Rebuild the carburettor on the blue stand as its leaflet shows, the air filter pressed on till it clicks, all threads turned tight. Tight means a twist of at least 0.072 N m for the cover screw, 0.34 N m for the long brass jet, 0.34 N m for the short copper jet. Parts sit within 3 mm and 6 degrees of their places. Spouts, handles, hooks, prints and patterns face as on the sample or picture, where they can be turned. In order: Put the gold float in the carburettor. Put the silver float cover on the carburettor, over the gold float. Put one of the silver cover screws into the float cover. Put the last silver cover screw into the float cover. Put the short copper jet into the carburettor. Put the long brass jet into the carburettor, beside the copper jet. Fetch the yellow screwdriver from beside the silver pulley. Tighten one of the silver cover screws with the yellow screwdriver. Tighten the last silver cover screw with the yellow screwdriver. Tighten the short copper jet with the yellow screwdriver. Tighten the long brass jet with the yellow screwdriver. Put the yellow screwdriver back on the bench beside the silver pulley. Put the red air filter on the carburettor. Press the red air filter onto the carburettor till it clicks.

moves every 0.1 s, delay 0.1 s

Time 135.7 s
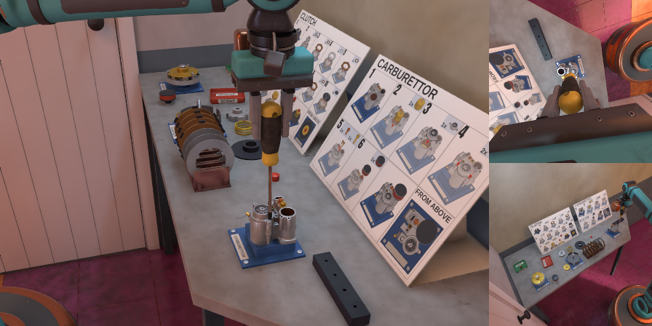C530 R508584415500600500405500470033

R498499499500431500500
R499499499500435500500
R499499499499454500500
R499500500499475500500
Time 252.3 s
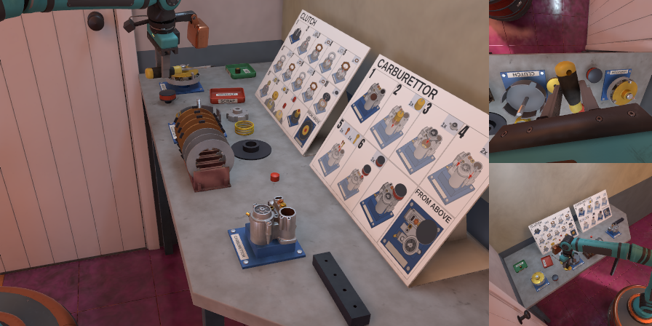C530 R441613573490598519454478586033

R485503568501505500500
R485503568501506500500
R485502567501506500500
R485502567501506500500
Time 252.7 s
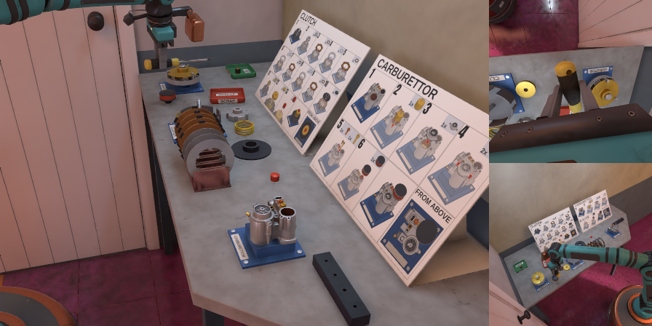C530 R436614596491598520459478589033

R485502567501505500500
R484502568501505500500
R485502568501505500500
R485502567501506500500
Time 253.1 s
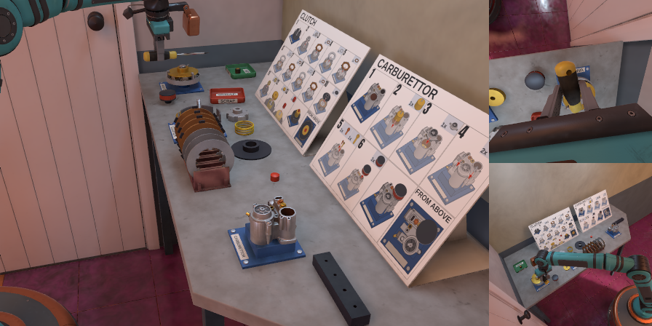C530 R431616620492598521465478591033

R485503567501506500500
R485507566501506500500
R486514563501505500500
R488530550500504500500
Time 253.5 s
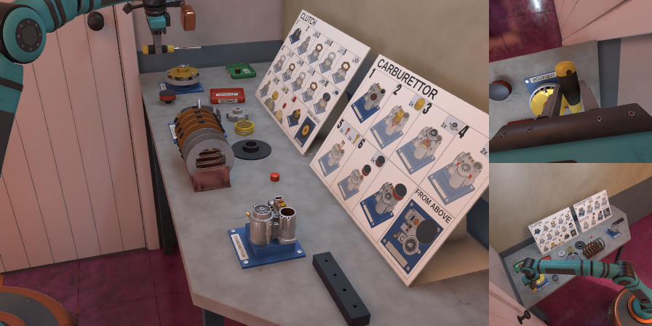C530 R426618642494597521471478593033

R492545535500503500500
R495554518
R498554507
R499544501
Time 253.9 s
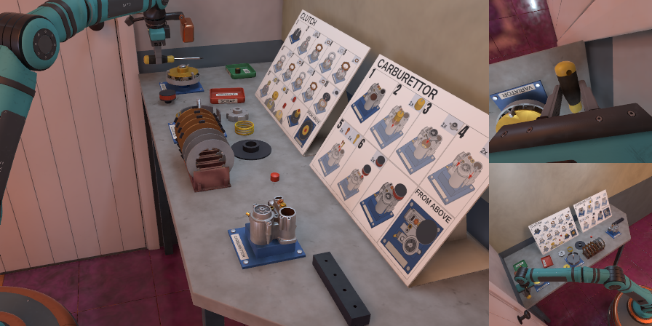C530 R423633654494598521474478594033

R500531499
R499516499
hold
hold
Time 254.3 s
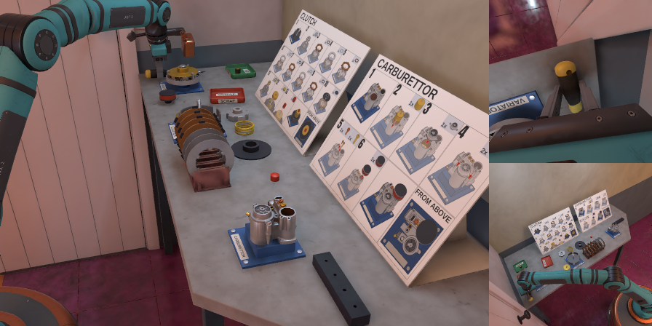C530 R423644655494597521475478594033

hold
R500499499500500500513
hold
hold
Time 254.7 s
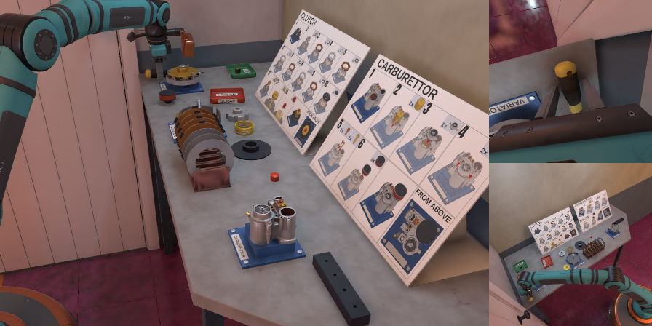C530 R423644655494597521475478594046

hold
hold
hold
hold
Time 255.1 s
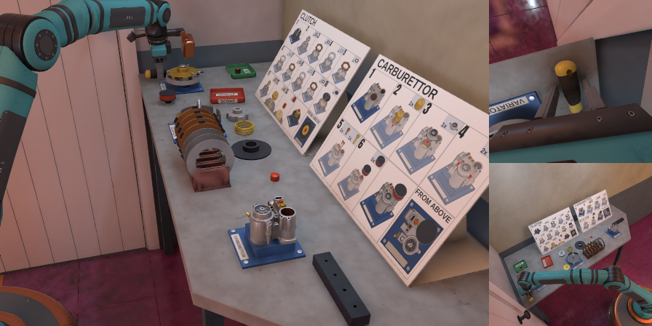C530 R423644655494597521475478594046

hold
R499497498
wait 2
R500487498500500500505
R500475498
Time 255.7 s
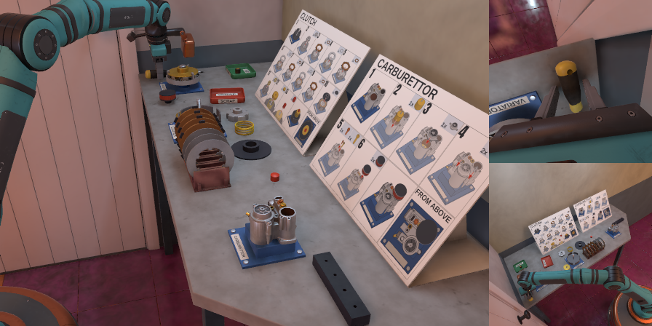C530 R423643654494597521475478594046

R501459494501499498500
R502451488501499495500
R506455475502497490500
R510465462502495485500
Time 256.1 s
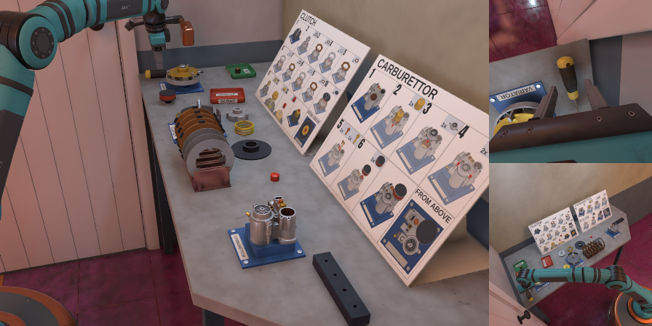C530 R424631652497597522473478594051

R514480451503494482500
R516489447503493480500
R516495446504493479500
R516497446503493478500
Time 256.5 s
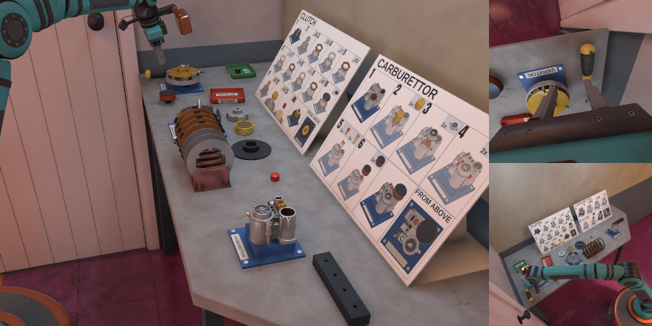C530 R429625637515595526462481591051

R515497446503493479500
R515496446503493479500
R515496447503493479500
R515496447503494479500
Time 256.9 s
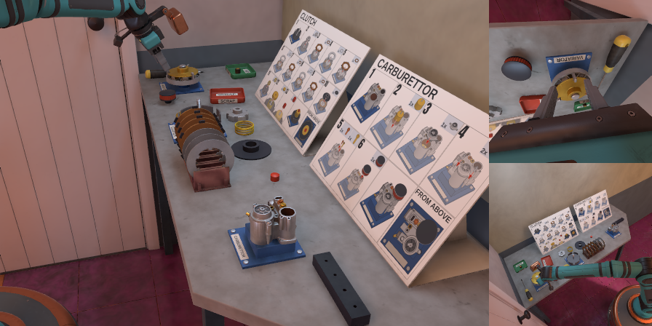C530 R435624619535588532451488586051

R514496448503494480500
R513498452503494481500
R510504462503495485500
R506510475502497490500
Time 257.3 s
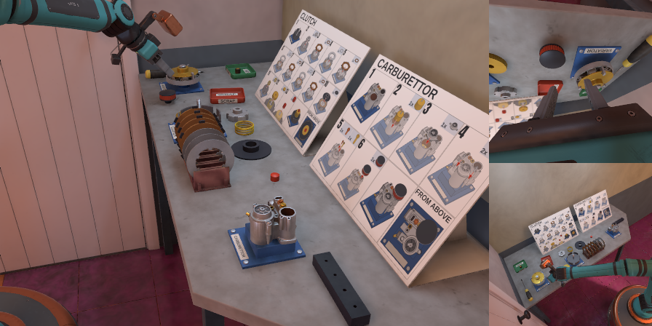C530 R440623603552577538443497582051

R503511488
R501506495
hold
hold
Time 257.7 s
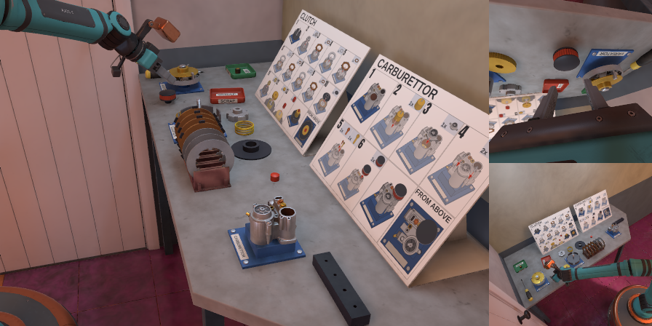C530 R441627598555573540442500581051

hold
R499504499500500500517
R498510499
R498515499
R498517500
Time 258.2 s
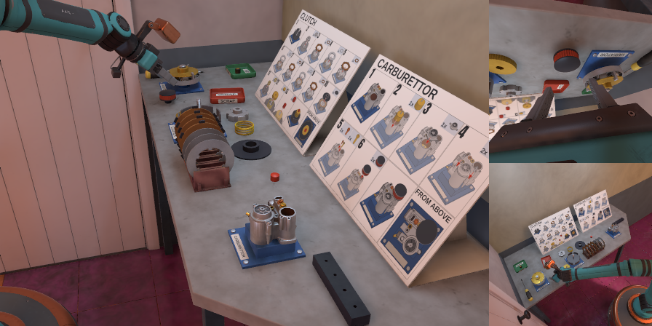C530 R441627598555573540442500581068

R499517500
R499517500
R499517499
R499516498
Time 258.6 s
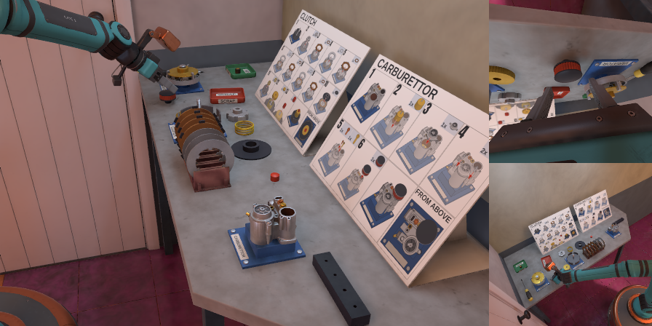C530 R441634599555573540442500581068

R499511498
R499505499
hold
hold
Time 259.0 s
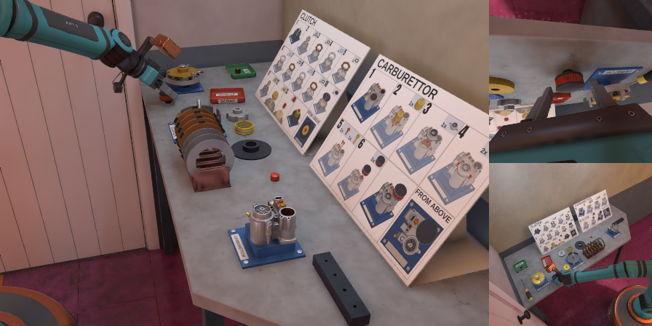C530 R441639598555573540442500581068

hold
R500498499500500500471
hold
hold
R499499499
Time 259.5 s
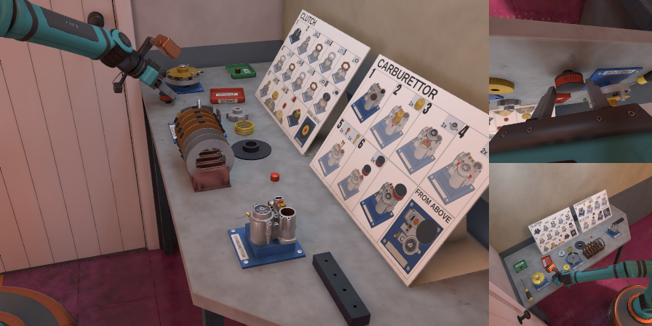C530 R441639599555573540442500581056

hold
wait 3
R499486499
R499473499
R499453499
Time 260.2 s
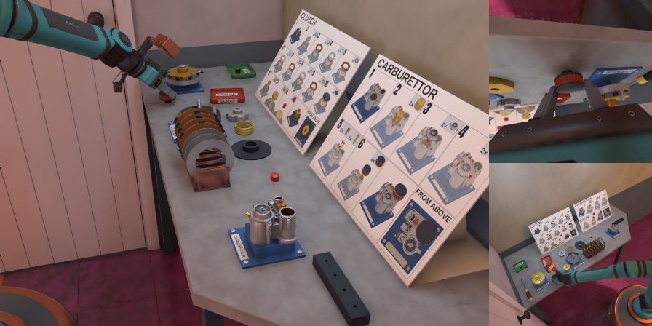C530 R441638599555573540442500581050

R500441498
R501433494
R504432488
R510442473500501500500
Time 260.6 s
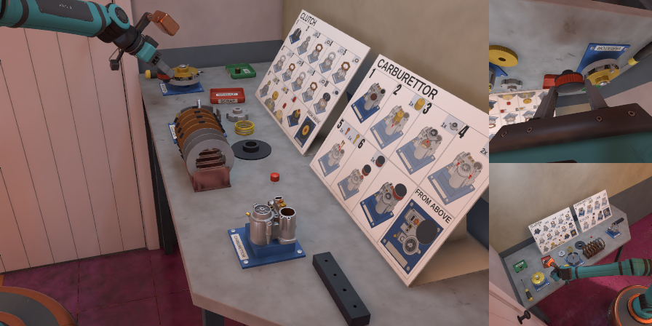C530 R441619598555573540442500581050

R517455458
R523474445
R526486438500502499500
R527495435
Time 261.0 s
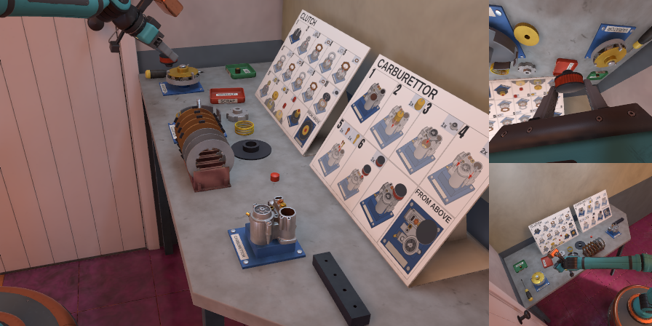C530 R447605584555573540442500582050

R528498435500502499500
R527499434500502500500
R528499435
R527498435500502500500
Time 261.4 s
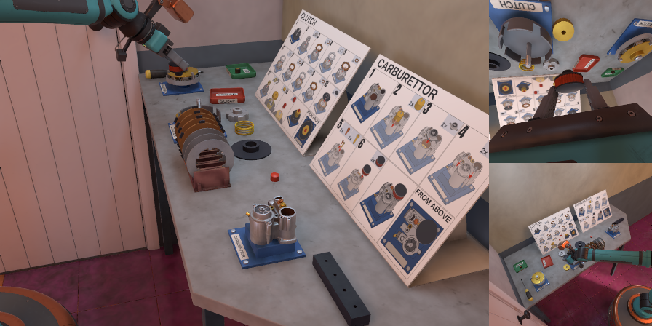C530 R455605566556573539444500583050

R527498434
R527498434499502499500
R527498434499502500500
R527499435499502500500
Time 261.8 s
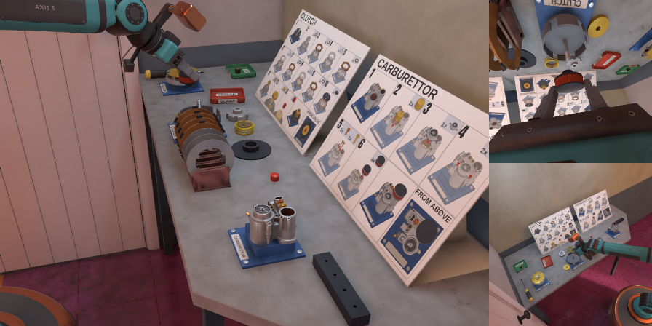C530 R466605541557573538445500584050

R528499435500502500500
R528499435500502499500
R528498434500502499500
R527498434499502500500
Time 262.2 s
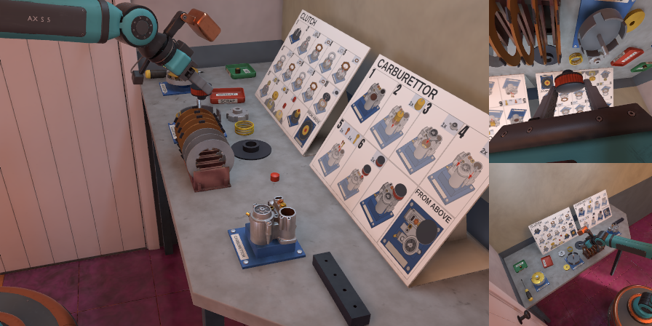C530 R476605520558573537447499585050

R527498435499502500500
R527499435499502500500
R528499435500502499500
R528498435500502500500
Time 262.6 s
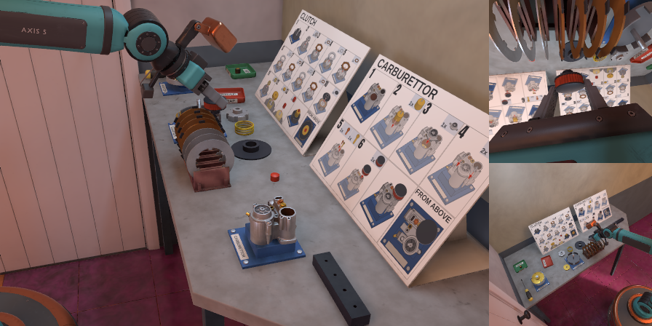C530 R485605498558573536448500585050

R528498435500502500500
R527498435499502500500
R527499435499502499500
R527499435499502499500
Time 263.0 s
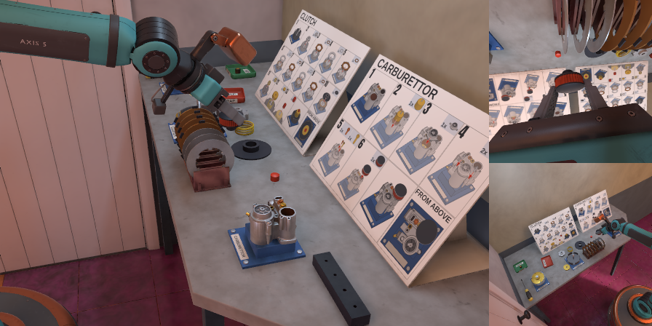C530 R495604476559573535450500586050

R528500435500502500500
R528499435500502500500
R528499435500502500500
R527498436499502500500
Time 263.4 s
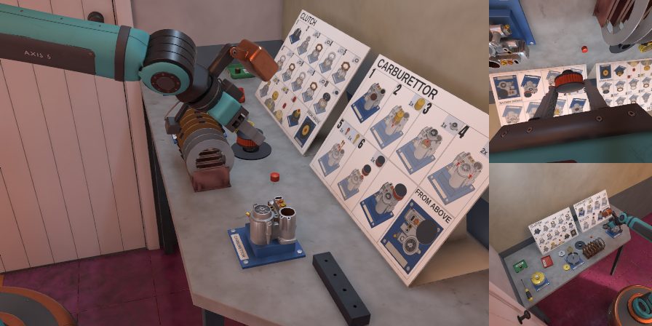C530 R504605455560573534451499587050

R527499436499502500500
R527498436499502500500
R526501438500502500500
R521512449
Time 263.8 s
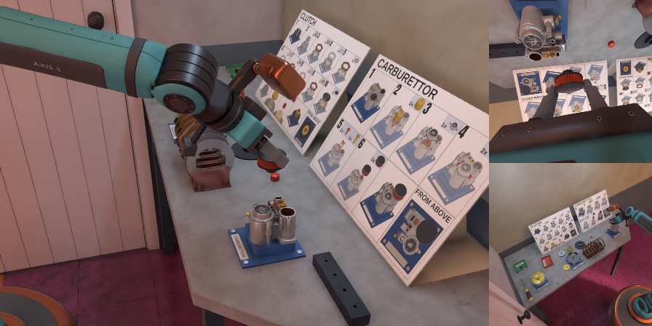C530 R514604433560573532453500588050

R515524464
R508530481
R503527493499501499500
R500517499
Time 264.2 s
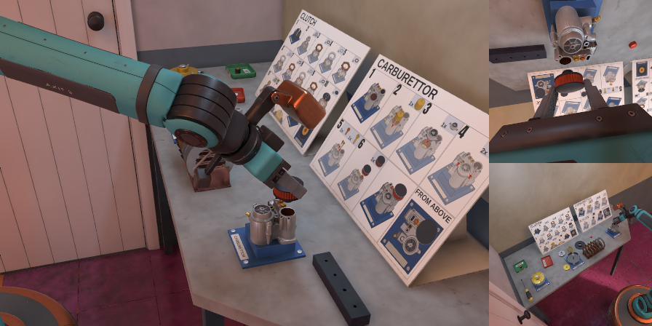C530 R519611421560573532454499589050

R498508501
hold
hold
hold
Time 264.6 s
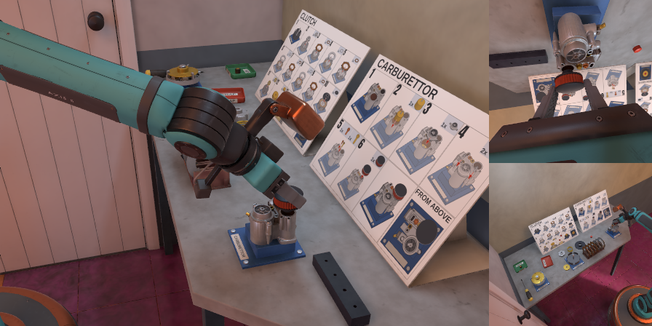C530 R519615421561573531454500589050

hold
hold
R499499501
R499499502
hold
hold
R499499501
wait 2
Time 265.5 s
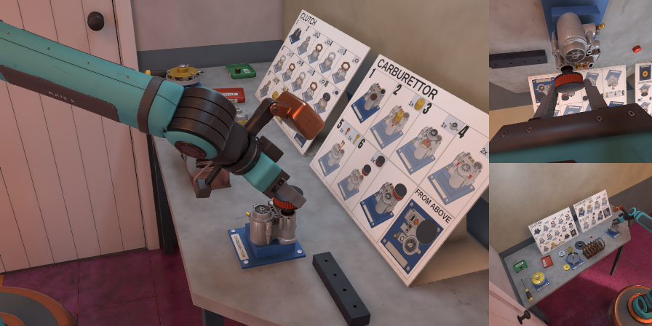C530 R519616421561573531454500589050

R499500500
R499502500
R499504500
R499504501
R499505501
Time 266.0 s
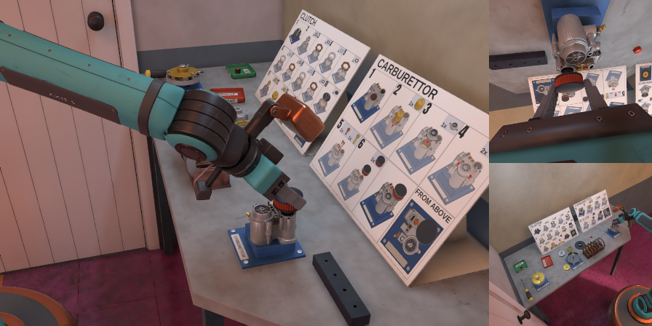C530 R519617421561573531454500589050

R499505501
R499505500
R499505500
R499503500
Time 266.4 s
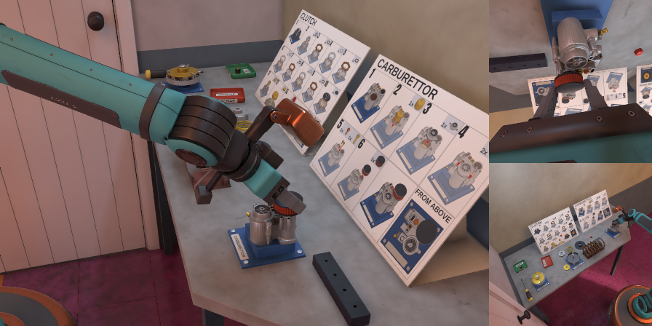C530 R519619421561573531454500589050

hold
R499499501
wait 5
R499501500
R499503500
R499505500
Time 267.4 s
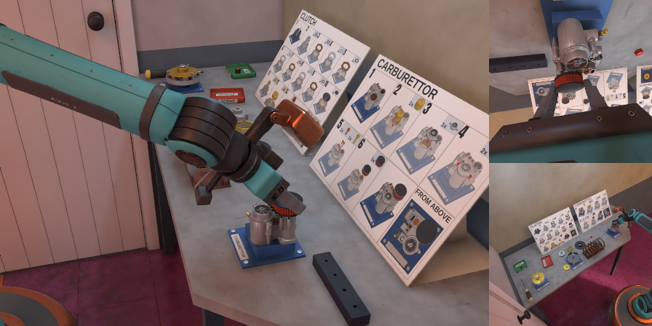C530 R519619422561573531454500589050

R499508500500500501500
R499510501
R499512501
hold
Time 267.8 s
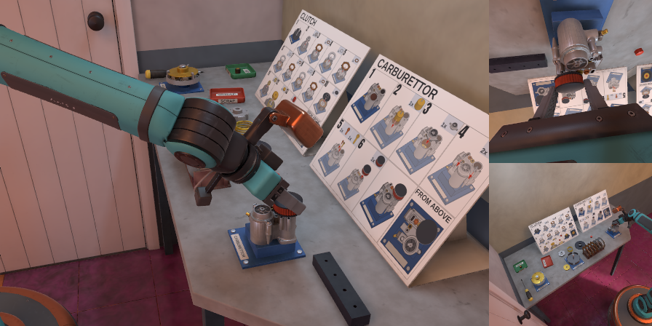C530 R519619421562572531454500589050

hold
R499515500
R499517500
hold
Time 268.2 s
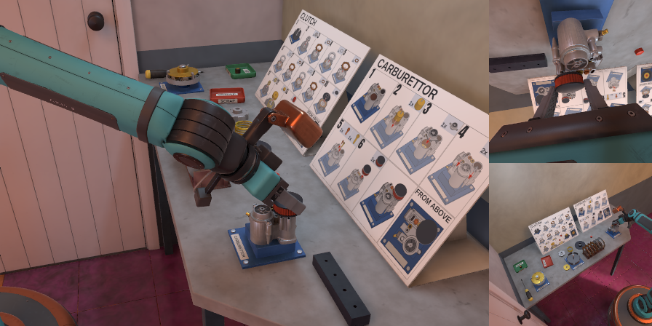C530 R519619421562572532454500589050

hold
R500515501
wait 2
R500510501
R500506501
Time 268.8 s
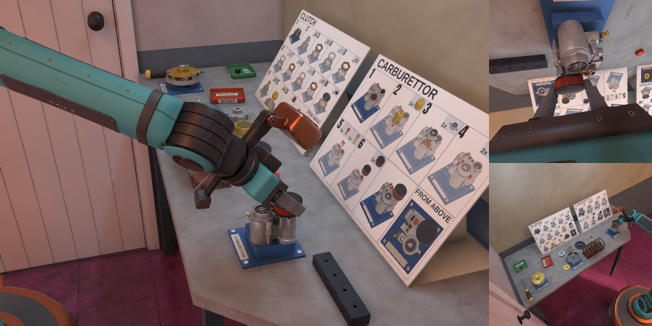C530 R519620421563571532454500589050

R500503501
R499500501
hold
hold
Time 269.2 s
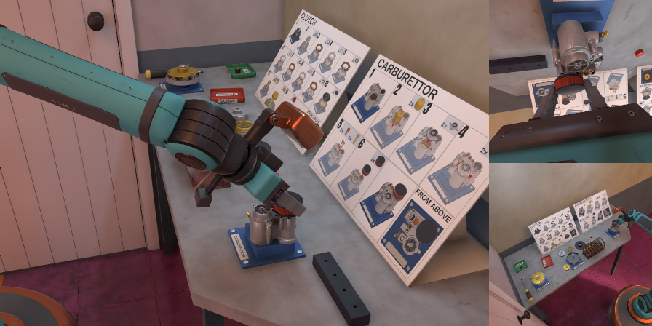C530 R519620421561573531454500589050

hold
R498498500500500500500
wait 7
R499498501500500500514
hold
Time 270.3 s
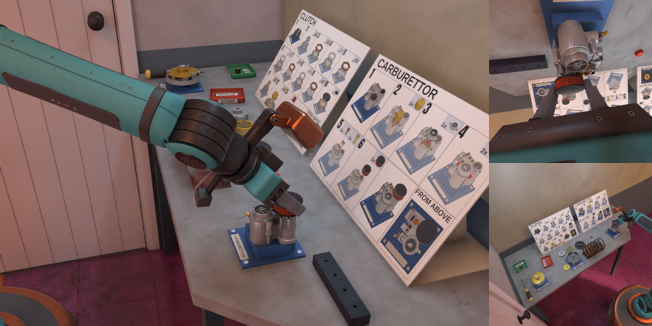C530 R519620421561573531454500589050

hold
R499499500
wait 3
R499492501
R499486501
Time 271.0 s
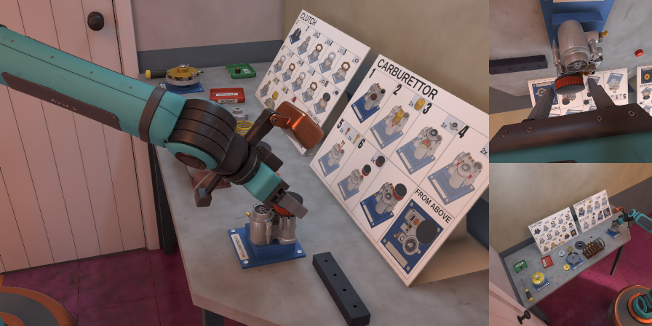C530 R519620421561573531454500589064

R499481501
R498482500
R498487500
hold
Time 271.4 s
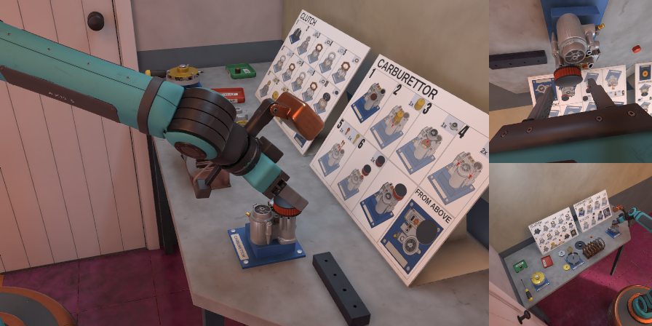C530 R519615421561573531454500589064

hold
hold
R499499500500500500460
R499499500500500500460
